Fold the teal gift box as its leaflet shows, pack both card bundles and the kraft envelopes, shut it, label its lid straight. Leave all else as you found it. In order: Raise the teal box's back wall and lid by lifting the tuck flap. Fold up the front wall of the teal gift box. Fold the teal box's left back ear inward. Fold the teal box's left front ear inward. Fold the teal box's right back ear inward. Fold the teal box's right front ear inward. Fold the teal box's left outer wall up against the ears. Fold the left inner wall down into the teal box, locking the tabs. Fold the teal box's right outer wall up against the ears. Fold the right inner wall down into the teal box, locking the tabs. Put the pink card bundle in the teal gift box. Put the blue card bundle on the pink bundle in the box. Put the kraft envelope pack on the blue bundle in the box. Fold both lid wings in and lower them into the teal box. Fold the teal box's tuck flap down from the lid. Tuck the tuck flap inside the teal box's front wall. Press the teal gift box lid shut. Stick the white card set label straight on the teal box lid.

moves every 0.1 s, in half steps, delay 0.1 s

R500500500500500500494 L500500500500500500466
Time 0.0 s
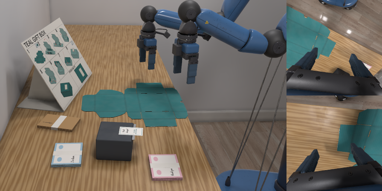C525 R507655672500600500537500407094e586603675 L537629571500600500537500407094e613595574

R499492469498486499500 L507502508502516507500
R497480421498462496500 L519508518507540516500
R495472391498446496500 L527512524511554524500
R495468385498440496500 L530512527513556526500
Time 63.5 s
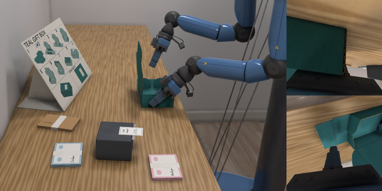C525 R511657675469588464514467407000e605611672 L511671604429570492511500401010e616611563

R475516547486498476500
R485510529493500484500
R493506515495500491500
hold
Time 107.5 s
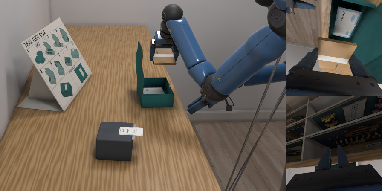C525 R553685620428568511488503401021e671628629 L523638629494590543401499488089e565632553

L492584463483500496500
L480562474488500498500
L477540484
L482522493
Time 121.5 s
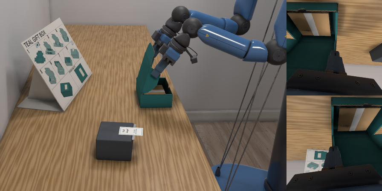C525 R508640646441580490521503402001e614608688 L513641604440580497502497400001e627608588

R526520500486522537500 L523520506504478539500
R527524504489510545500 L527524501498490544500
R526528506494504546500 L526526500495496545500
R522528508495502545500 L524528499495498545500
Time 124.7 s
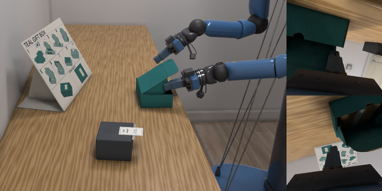C525 R513643655432569476515481403000e628608695 L523653606404525487515504401001e646607581

R460494450492482437500
R463502432492482437500
R466504421492484437500
R471506421492486443500
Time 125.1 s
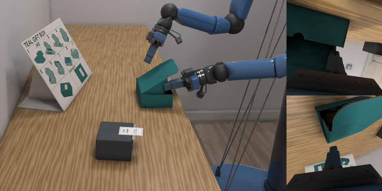C525 R504642641474590464515467407000e595603685 L523653606404525487515504401001e646607581

R475506426494488449500
R484514428494490459500
R500534426496494476500
R517548437499498492500
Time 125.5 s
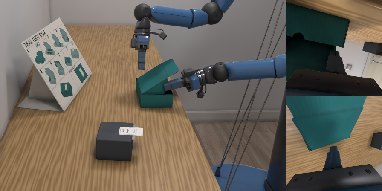C525 R501646624504591460511459409000e574591675 L523653606404525487515504401001e646607581

R523546465
R518532491 L500500500501500498513
R509516502
R502504501500500500500
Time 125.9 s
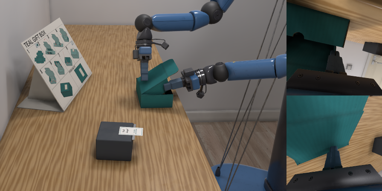C525 R504653620505591460511459409000e575592674 L523653606404526487515505401001e646607581

hold
hold
hold
L510496500
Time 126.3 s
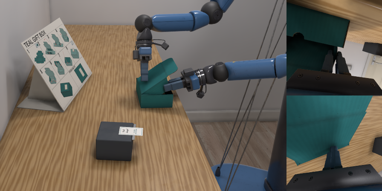C525 R504653620505591460511460409000e575592673 L523653606404526487515505401014e646607581

L535490505
L554484503499500494500
L555476493501500480500
L548472485502502468500
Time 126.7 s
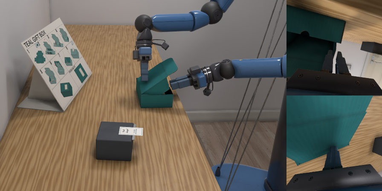C525 R504653620505591460511459409000e575592673 L533650606406533487515504401014e654606576

L544468484502502463486
L542454503502504456500
L537438527503504448500
L521448560503506458500
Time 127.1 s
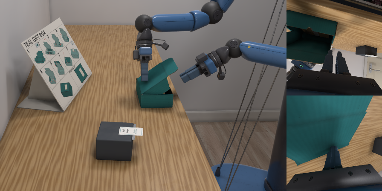C525 R504653620505591460511460409000e575592673 L542639606421561490514501401001e658605574

L498470588502504476500
L488488582
L486496558
L492500529
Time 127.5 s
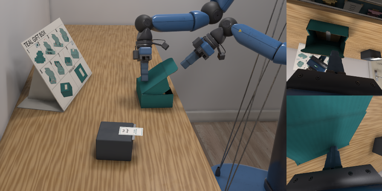C525 R504653620505591460511459409000e575592673 L541635621428569492512500401000e647607577

L497500510
hold
hold
R501500498 L484492495
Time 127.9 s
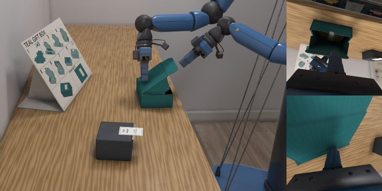C525 R504653620505591460511460409000e575592673 L540635624428569492512500401000e644607579

R501500496 L469488491
L477502494
L491516498
L502524501
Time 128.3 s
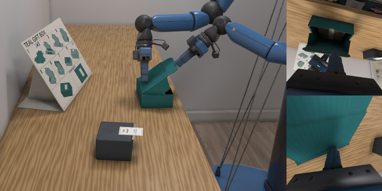C525 R504653619505591460511459409000e575592673 L536636623428569492512500401000e642608581

L507528501
L503530500
L500530500
R503504500 L497532500
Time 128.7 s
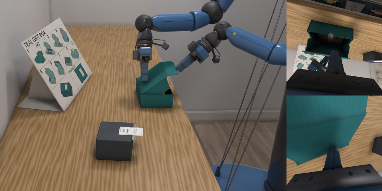C525 R504653619504591460511460409000e575592673 L537642623428569491512500401000e644608580

L494532501
L493530499
R503504500 L490530500
L487528500
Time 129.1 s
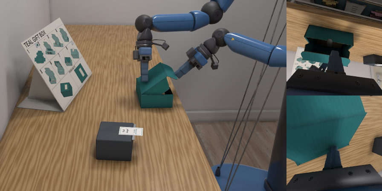C525 R504653619504591460511460409000e575592673 L536649622428569492512500401000e643608581

R503504500 L486526499
R503506500 L486522499
L487520497
R503506500 L484518497
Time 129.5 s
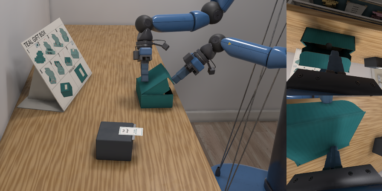C525 R504654619505591460511459409000e575592673 L533654622428569492512500401000e641608582

R503506500 L484516497
R503506500 L491516498
R503508500 L500518500
R503508500 L503514500
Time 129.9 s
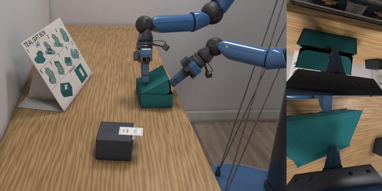C525 R505654619505591460511459409000e575592673 L531657622428569492512500401000e640608583

R503510500 L504508501
R503512500 L507502501
R503512500 L513494500
R503516500 L522484502
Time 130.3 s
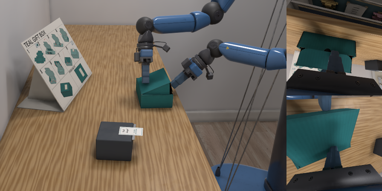C525 R506656619505591460511459409000e576592673 L533658622428569492512500401000e641608582

R501516498 L525476504
R500516500 L516482503
R500514500
R500510500 L500500500
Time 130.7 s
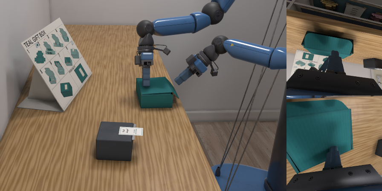C525 R506659619505591460511459409000e576592673 L537654623428569492512500401000e643608580

hold
hold
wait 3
L497502500
hold
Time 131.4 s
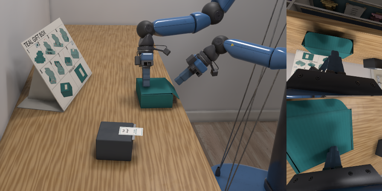C525 R506659619505591460511459409000e576592673 L537655623428569492512500401000e643608580

L497500500
hold
hold
R498506499 L522504498498500512500
R498504499 L545508495497500520500
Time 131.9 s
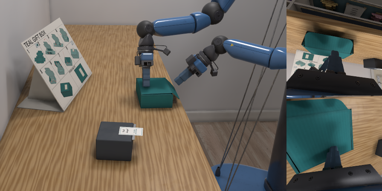C525 R506659619505591460511459409000e576592673 L538655623426567491512500401000e645607579

R498500499 L545512492497500523500
R498496499 L528512494498500522500
R494490498 L514512496499500514500
R491484498 L507508498498500509500
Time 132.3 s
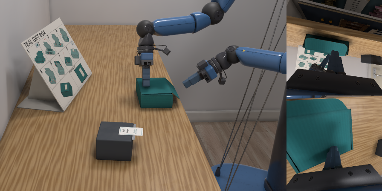C525 R506658619505591460511460409000e576592673 L545657621417555490512500401000e649606572

R491480498 L503504500499500504500
R493480499
R494484498
R496488499 L501498498
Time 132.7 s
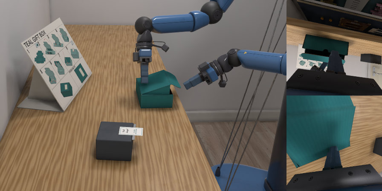C525 R504654619505591460511460409000e574591673 L546658621416553490512500401000e649606572

hold
R497498500 L500500500
hold
hold
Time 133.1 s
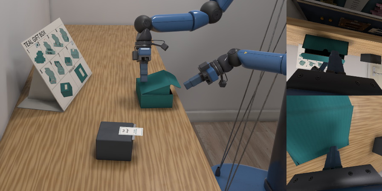C525 R503654619505591460511460409000e574591673 L546658621416553490512500401000e649606572

hold
hold
hold
L503500500
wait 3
L485486506499500514500
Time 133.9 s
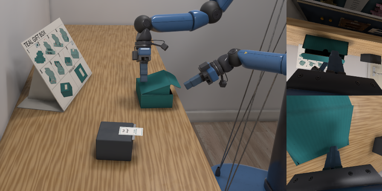C525 R503654619505591460511460409000e574591673 L546658621416553490512500401000e650606572

L472474513496500527500
L471484510496500527500
L478502502497500523500
L483510499499500517500
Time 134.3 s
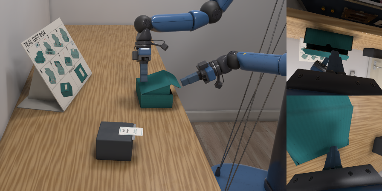C525 R503654619505591460511460409000e574591673 L541655623408538489512500401000e646607575

L487506497498500512500
L490492497498500509500
L488478498498500509500
L486468499500500510500
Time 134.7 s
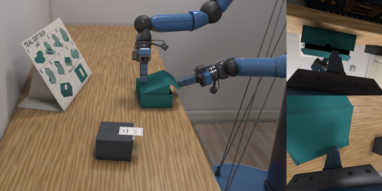C525 R503654619505591460511460409000e574591673 L538655622405529488512500401000e645607576

L481468498500500510500
L481486498498500509500
L481504498498500509500
L483512496500500510500
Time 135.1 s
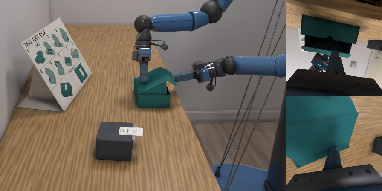C525 R503654619505591460511460409000e574591673 L534650622403522488512500401000e644607578

L481514498500500510500
L481514498499500507500
L481510498499500504500
L481508498499500504500
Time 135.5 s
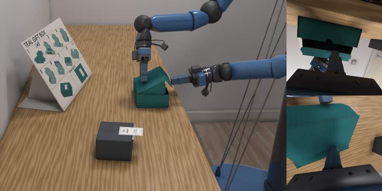C525 R503653619505591460511459409000e574591673 L530653621402516488512500401000e641608581

L484506497
hold
hold
L500500500
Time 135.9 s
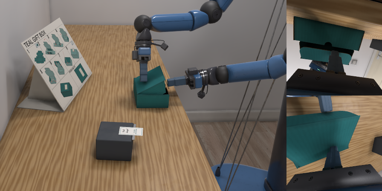C525 R503653619505591460511459409000e574591673 L528654621402515488512500401000e639608583

hold
L498500499499500502500
L494500498499502502500
L488502496500504500500
L485500496500504500500
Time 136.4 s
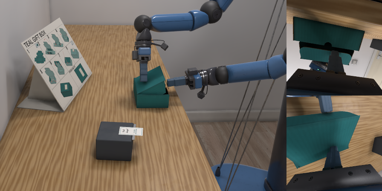C525 R503653619505591460511459409000e574591673 L527655621402514489511500401000e639608583

L484500497
hold
hold
hold
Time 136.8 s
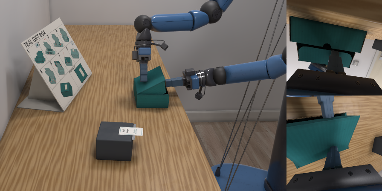C525 R503653619505591460511459409000e574591673 L525655620401514491509500400000e639608584

R503504500
R504506501 L500500500
R506510499
R506512499
R506512499 L500500500
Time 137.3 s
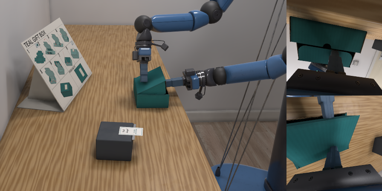C525 R504654619504591460511459409000e574591673 L525655621401514491509500400000e639608584

R506514499 L502500501
R504514501 L502500501
R504514501 L502498501
L500498500
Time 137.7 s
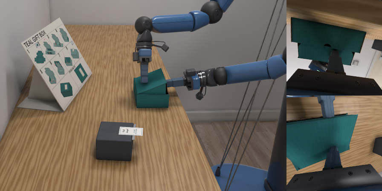C525 R504655619505591460511459409000e575592673 L526655621401514491509500400000e639608584

hold
hold
R503510500 L503500500
R503512500 L507498501
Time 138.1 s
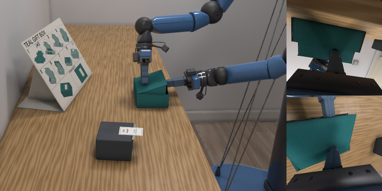C525 R504656619505591460511459409000e575592673 L526655621401514491509500400000e639608583

R503512500 L513496500501500496500
R501510498 L520496501502500488500
R500512500 L527494501502500481500
R500512500 L529490503502500478500
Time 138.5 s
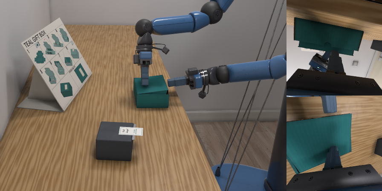C525 R505658619505591460511460409000e575592673 L529654621402520491510500400000e643608580

R500510500 L526488503502500481500
R500508500 L519490502501500483500
L510494503502500488500
R500506500
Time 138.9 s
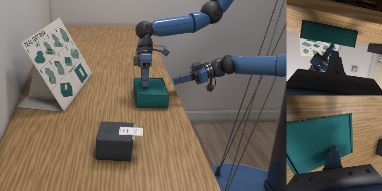C525 R505660619505591460511459409000e575591673 L535652621406534491509500400000e647607576

hold
L498500499
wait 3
L497500500
hold
hold
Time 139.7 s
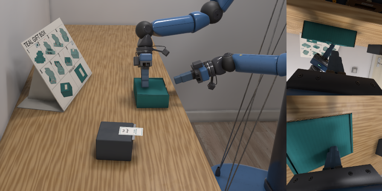C525 R505660619505591460511459409000e575591673 L535652622406534491510500400000e647607577

hold
R483464517500506500500 L535492466
R466424536499512502500 L572484432
R448418558499514504500 L587474424502502501500
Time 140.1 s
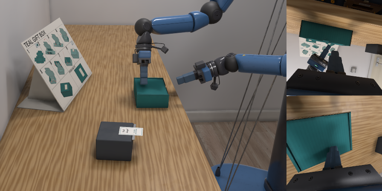C525 R501652623502591459507459409000e574592675 L542650614407535491509500400000e654605570

R441436573501514506500 L582468430
R432444581499512504500 L561474449
R429448582497508503500 L536482468
R438456574497506500500 L514490486
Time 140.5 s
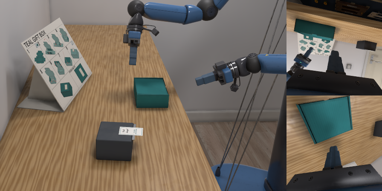C525 R487639640496591458501458409000e568588681 L556645603406534492508501400000e668598559

R452466556497506500500
R474480533
hold
R503498500500500500500
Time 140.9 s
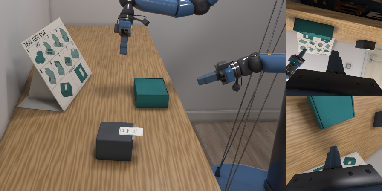C525 R481634648495590457498457410000e563585684 L556644603406534492509501400000e668597558

hold
hold
hold
R498500499
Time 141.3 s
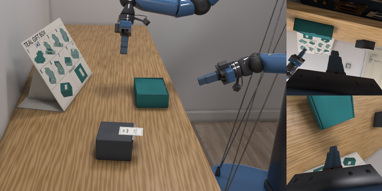C525 R481634648495590457498457410000e563585684 L556644602406534492509501400000e668597558

R498500499
hold
hold
R500500500 L502500501
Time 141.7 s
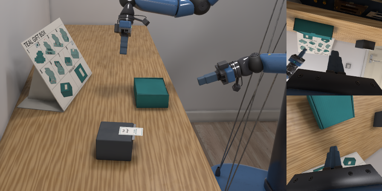C525 R481634647495590457498457410000e563585684 L556644602406534492509501400000e668597558

R500508500e498506499 L502508501e500508500
R500520500e498520499 L500520500e502520501
R500534500e500534500 L500534500e502534501
R500544500e500540500 L500544500e499542502
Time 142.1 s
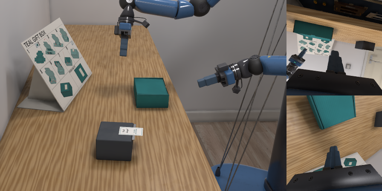C525 R481639647495590457498457410000e563589684 L556649602406534492509501400000e668601558

R500550500e500540500 L500550500e499542502
R500546500e500538500 L500546500e500540503
R502540501e500538500 L500540500e502540501
R502538501e500538500 L500538500e502540501
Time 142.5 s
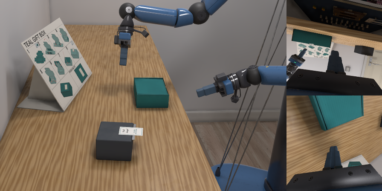C525 R481649648495590457498457410000e563598684 L556659602406534492509501400000e668610559

R500534500e498538499 L500534500e501538498
R500538500e498538499 L500536500e501540498
R500538500e498540499 L502538501e501540498
R500538500e500540500 L500540500e500540500
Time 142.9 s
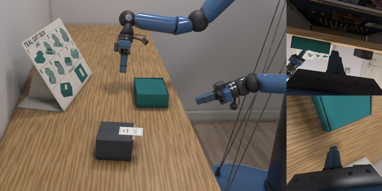C525 R481658648495590457498457410000e563606684 L556668602406534492509501400000e668619558

R500536500e498538499 L500538500e502540501
R500534500e498538499 L500534500e503538500
R500526500e498538499 L502526501e504538498
R500514500e498526499 L500514500e504524498
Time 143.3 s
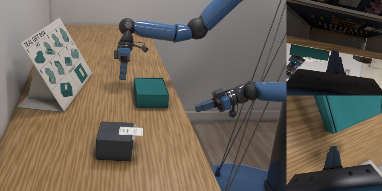C525 R480665648495590457498457410000e563613684 L556675602406534492509501400000e668626558

hold
hold
hold
hold
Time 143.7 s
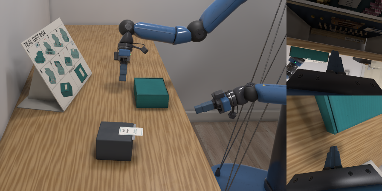C525 R480665648495590457498457410000e562616684 L556675602406534492509501400000e668629558

L484476459515480491530
L467454417529460483500
L462448403539456483500
R502500501 L460454406545458485500
